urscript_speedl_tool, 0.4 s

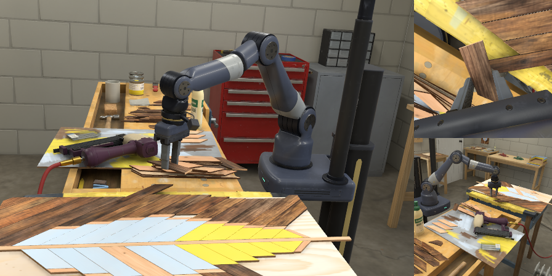R -71 485 1163, -3 100 -3, -50 -4 -86, 38. Base. Camera 1481, 2 33 94, 100 -7 0

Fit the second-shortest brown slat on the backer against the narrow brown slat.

speedl(in_tool([0.297, -0.044, -0.007, -0.07, -0.07, 1.22]), a=5)
rq_move(186)
set_base([0.000, 0.000, 0.000])
